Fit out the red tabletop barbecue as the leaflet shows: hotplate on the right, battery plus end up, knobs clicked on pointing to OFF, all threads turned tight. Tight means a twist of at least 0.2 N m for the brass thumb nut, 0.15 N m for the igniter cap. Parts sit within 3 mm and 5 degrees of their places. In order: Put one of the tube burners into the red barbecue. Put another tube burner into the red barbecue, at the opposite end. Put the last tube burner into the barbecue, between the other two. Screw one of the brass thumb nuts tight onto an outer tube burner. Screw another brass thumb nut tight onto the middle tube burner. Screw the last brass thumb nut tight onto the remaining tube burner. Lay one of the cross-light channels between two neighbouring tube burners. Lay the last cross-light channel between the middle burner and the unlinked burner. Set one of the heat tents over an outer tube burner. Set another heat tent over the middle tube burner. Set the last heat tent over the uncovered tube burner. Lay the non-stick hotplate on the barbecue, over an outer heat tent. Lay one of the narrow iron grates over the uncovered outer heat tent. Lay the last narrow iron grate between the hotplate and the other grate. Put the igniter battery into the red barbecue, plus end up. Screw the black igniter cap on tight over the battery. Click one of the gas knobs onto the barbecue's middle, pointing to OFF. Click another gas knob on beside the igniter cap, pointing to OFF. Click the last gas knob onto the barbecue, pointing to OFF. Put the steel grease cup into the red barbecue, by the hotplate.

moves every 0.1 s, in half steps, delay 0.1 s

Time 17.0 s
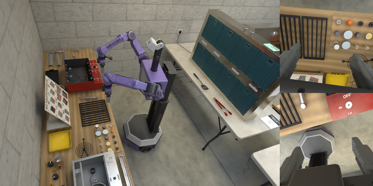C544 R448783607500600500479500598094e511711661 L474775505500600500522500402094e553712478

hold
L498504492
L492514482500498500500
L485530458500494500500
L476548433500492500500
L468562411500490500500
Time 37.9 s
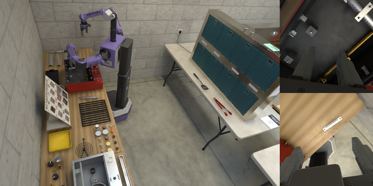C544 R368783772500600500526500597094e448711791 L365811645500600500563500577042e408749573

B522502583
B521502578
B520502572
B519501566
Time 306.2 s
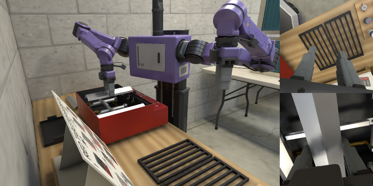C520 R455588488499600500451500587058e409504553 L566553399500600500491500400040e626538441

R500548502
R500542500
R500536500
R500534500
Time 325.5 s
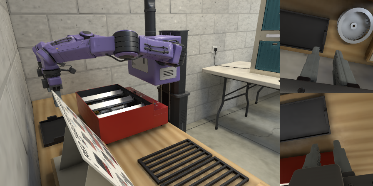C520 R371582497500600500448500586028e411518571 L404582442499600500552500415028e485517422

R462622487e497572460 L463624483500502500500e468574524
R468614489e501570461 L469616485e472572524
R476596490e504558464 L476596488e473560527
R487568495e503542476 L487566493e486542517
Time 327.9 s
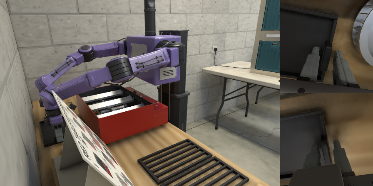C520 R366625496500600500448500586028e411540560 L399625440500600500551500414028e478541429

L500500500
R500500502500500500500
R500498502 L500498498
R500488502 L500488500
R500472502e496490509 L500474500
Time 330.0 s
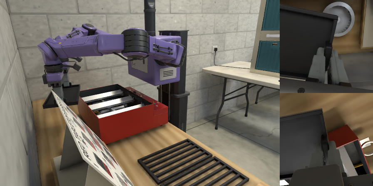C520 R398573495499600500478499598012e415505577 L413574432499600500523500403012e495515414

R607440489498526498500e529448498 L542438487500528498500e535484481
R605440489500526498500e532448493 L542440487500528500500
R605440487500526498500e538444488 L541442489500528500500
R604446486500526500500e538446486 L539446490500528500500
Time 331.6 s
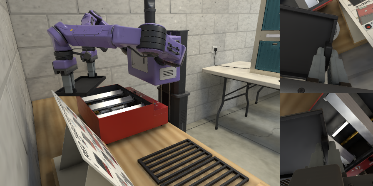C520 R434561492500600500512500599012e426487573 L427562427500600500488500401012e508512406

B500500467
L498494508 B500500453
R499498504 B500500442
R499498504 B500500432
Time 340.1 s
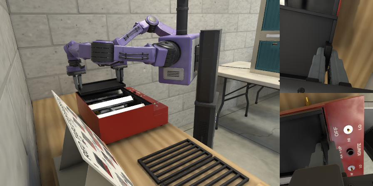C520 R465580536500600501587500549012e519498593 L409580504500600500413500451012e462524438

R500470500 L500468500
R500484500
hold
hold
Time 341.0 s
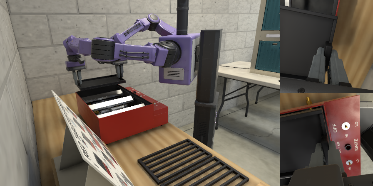C520 R465575536500600501587500549012e521495593 L409575504500600500413500451012e462522438

R506546493 L503544495
R504558493e482528496 L503556497
R503558495 L502554498
R504546499 L502542500
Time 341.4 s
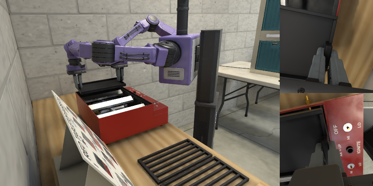C520 R466582535500600500587500549012e519497593 L410582503499600500413499451012e462525437

R504532501 L502528502
R503526503 L502524502
R501522504 L500524502
R500516502 L497512503
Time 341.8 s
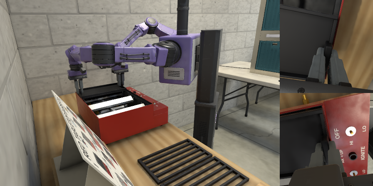C520 R466589535499600500587501549012e517501592 L410589503499600499413499451012e462527437

R502514502
R502512502
L499504504
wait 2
R502504502 L499494504
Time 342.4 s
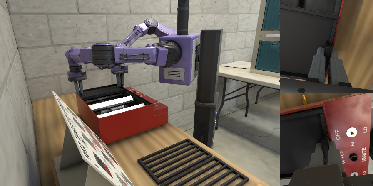C520 R466590535500600500587500549012e517501592 L409590503500600500413500451012e462527438

R502492502 L499484504
R502470502 L499460504
R502446502e511480507 L502436502
R504432501 L502424502e502484498
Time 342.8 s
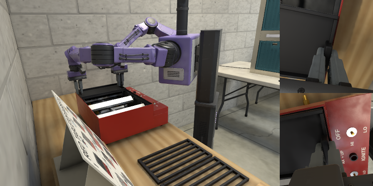C520 R465588535500600500587500549012e518500592 L409588503500600499413500451012e462527438

R504436501 L503430503e502482500
R502454500 L502450502e502488500
R500470500 L500468502
L500482502
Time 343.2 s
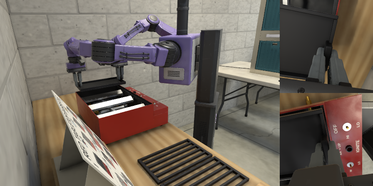C520 R466578535499600500587500549012e520496593 L409577503499600499413499451012e462523438

hold
hold
hold
hold
R502508500 L502506498502498500500
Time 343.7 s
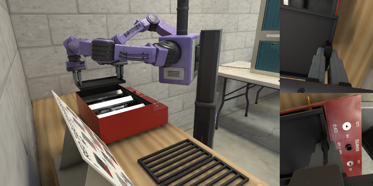C520 R466577535499600500587501549012e521496593 L409576503499600499413499451012e462523438

R502522500 L503520497
R502542500 L503540497
R502554498500498498500 L503552497
R502552498 L500550498
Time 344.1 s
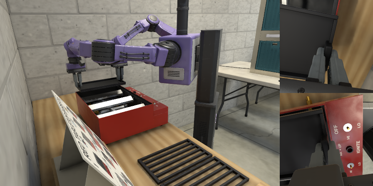C520 R465580535499600500587501549012e520497593 L409579503499600500413499450012e462524438

R502540500e486524499 L502540498
R502528502 L502526502
R501520504 L502520502
R501518504500500498500 L501522504
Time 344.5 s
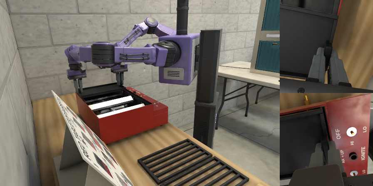C520 R465588535499600500587501550012e517501593 L409587503498600500413498450012e462526437

R499516506 L499526504
R499512506 L499528504
hold
hold
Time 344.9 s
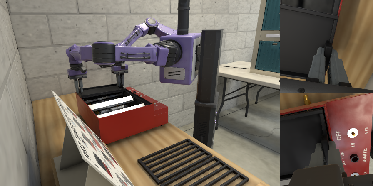C520 R465590535498600499587503549012e517502593 L409587503497600498413497450012e462526438

R499500506 L499518504
R499490506 L499506504
R499466506 L499484504e500502498
R498442502 L498448502
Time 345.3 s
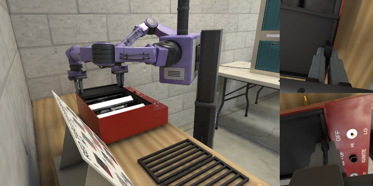C520 R465589536500600500587500550012e517501593 L409589503499600499413499450012e462526438

R502430502 L502428502
R503436503 L503428505
R504452501 L504450501
R500468500e503494505 L500468500
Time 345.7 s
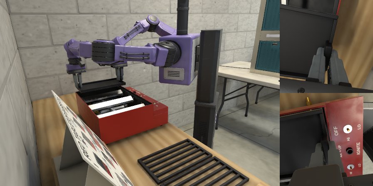C520 R465579536499600500587500550012e520497593 L409578504499600500413499450012e462524438

Re501500506
L500492500
hold
hold
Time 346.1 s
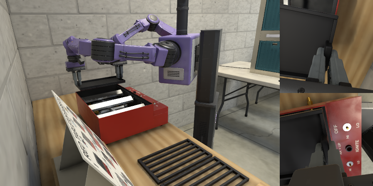C520 R465576536500600500587500550012e520496594 L409576503499600500413499450012e462522438

hold
hold
R504508499 L502508498
R505522497 L504520499
R507542495 L505542497
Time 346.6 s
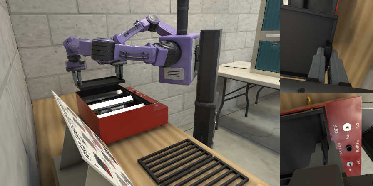C520 R465577536499600500587500550012e520496594 L409576503499600500413499450012e462522438

R505554497 L504554499e499528494
R505552497 L502552498e499526496
R502540500 L502540500
R502526500 L502526502
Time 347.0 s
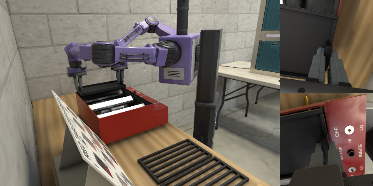C520 R465585535499600500587500549012e518499593 L409585503499600500413499450012e462526437

R503520503 L502520502
R501516504 L501514504
R499512504 L499512504
R499506504
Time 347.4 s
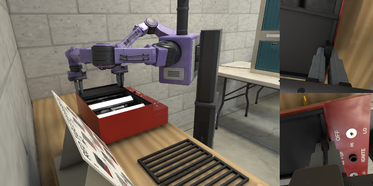C520 R466590535500600500587500549012e517501592 L410590503499600500413499450012e462528437

hold
hold
R500498502 L499496504
R500486502e501500506 L499484504
R500464502 L499462504
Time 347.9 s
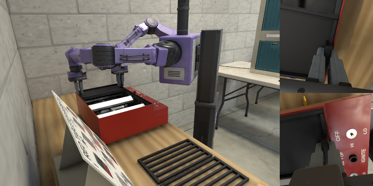C520 R466590535500600500587500550012e517501592 L410590503499600500413500450012e462528438

R500440502500500500500 L499438504
R502432502 L501428504
R503436503 L502434502502502502500
R502454500 L502452500
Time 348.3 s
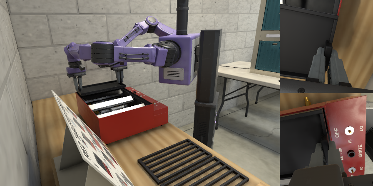C520 R465582536500600500587500549012e519498593 L409582504500600500413500450012e462525438

R500468498 L500468498
R500484500 L500482500
hold
hold
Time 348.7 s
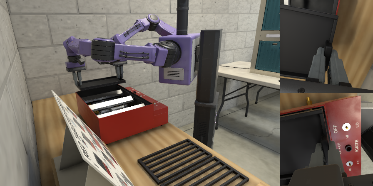C520 R465576536500600500587500549012e521495593 L409576504500600500413500450012e462522438

hold
hold
R502508498e495510505 L502508498
R504522499 L504522499
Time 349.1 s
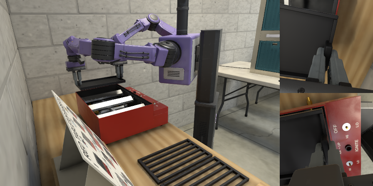C520 R465576536500600500587500549012e521495593 L409576504499600500413500450012e462522438

R504542499 L504542499e499524494
R502554500 L502554500
R502552500 L502552500
R502542500 L502540500
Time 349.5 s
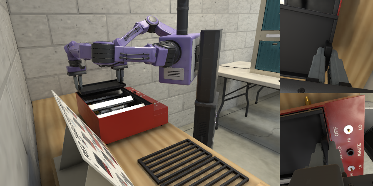C520 R465584536500600500587500550012e519498593 L409584503499600500413499450012e462525438

R502528500 L502528500
R502522502 L502520502
R501522504 L502520502
R499522506e493518511 L499520506
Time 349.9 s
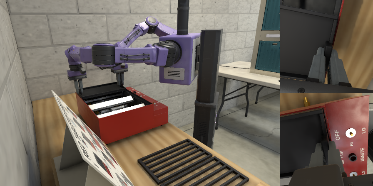C520 R466588535499600502587500549012e518500592 L410588503499600502413500450012e462527437

hold
hold
hold
R499510506 L499508506
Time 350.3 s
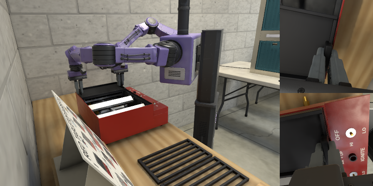C520 R466588535499600501587500549012e517501593 L410588503499600501413499450012e462527438

R499498506 L499496506
R498476508 L499474506
R499452506 L499450504
R502434502e515476507 L502432500
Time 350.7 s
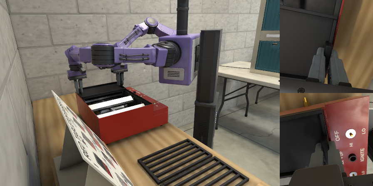C520 R465587536500600500587500549012e518500593 L409587504499600500413500450012e462527438

R504434499 L504432499
R505452497 L505448497
R500468500 L500468498
L500484500
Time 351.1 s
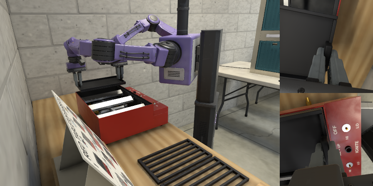C520 R465577536500600500587500549012e520496594 L409577504499600500413499450012e462523438

L500492502
hold
hold
R502496500
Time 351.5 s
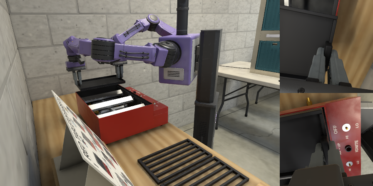C520 R465576536500600500587500549012e521496594 L409576504499600500413499450012e462522438

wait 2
R505508497 L503508497
R506520493 L506520493e499516494
R508538490 L508536490500502500500
R507546487 L507544489
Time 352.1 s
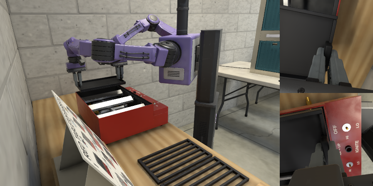C520 R466578536500600500587500549012e520496594 L409578503499600500413499450012e462523438

R506544491e487520495 L506544493
R505536497 L505536497
R504526501 L504526501
R502522500 L502522502
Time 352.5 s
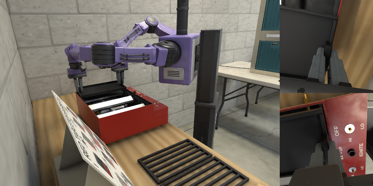C520 R466586534500600500587500549012e518499592 L410586502499600500413500451012e463526436

R502518500 L502516500
R502514500 L500514500
R502510502 L500508502
R499510506 L499508506
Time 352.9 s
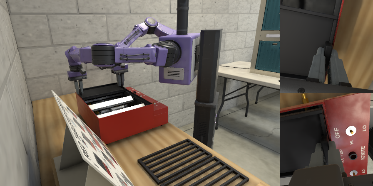C520 R466589534500600499587500549012e517501592 L410589502500600500413500451012e462527437

R498506508 L499504506
L496502507
hold
hold
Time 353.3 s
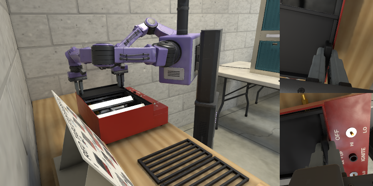C520 R466590535501600499587500549012e517501593 L410590503500600500413500451012e462527438

hold
R497500503 L498498502
R497500505 L497498503
hold
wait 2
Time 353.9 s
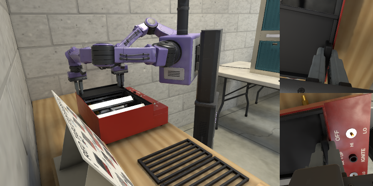C520 R466590535500600499587500549012e517501593 L410590503500600500413500451012e462527438

R499502504502500502512 L497500503500500502512
hold
hold
L500500500502500500500
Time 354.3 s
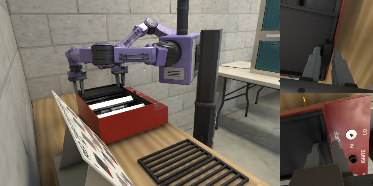C520 R466590536500600500587500549024e517501593 L409590504499600499413499451024e461527438

R500490498 L502490500
R500474500 L502476500
R506452510500496500500e514482518 L502448498500502500500
R518430529500490500500e528470539 L503418495500504500500
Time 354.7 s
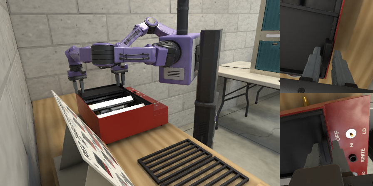C520 R465588536499600500587500549024e518500593 L409588504499600500413500451024e462527438

R537428555500480500500e542464567 L511394480500516500500
R557442585500470500500e555464590 L519388461498530500500
R569462604500462498500e564476607 L531402435498550500500
R575472613500458498500e574486615 L540428415498566500500
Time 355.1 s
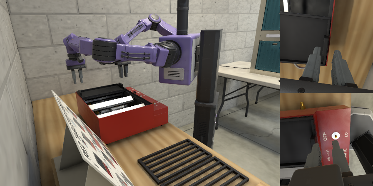C520 R472577546499600500580501560024e524495602 L411571499499600500408499461024e464522435

R575476613500458498500e581496613 L545458401498576500500
R577476614502458498500e590504609 L547478394498580500500
R577476614502458498500e598512602 L547488392498582498500
R576476616502458498500e606520596 L547492392498582498500
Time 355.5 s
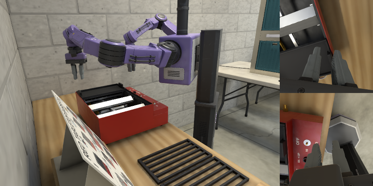C520 R485572565499600500563501578024e538493622 L419563483499600500400499504024e472524423

R576476616500458498500e611528589 L547494394498582500500
R576476616501458496500e617536580 L547494394498582500500
R577478614503458497500e621544570 L549494394498582500500
R577478614502458498500e626554559 L549494392498582500500
